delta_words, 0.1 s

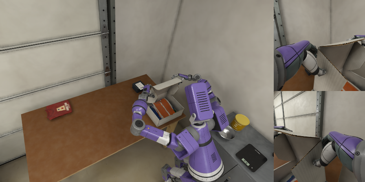R 468 1064 1243, -67 70 -22, -67 -46 58, 54, tips 14 12 124, 21 82 126, 4 82 126, -12 83 122. L 221 1065 1097, 52 70 49, 19 46 -87, 55, tips 15 -12 124, 21 -82 126, 4 -82 126, -13 -82 121. Base. Camera 1390, 5 70 71, 100 -8 0

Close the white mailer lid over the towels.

R right 8 down 8 near 15 tipaway 4 tipleft 3 close 1t502501500i500500500m500500500r500500500 L right 10 down 8 near 14 tipaway 4 tipleft 2 close 1t502500500i500499500m500500500r500500500
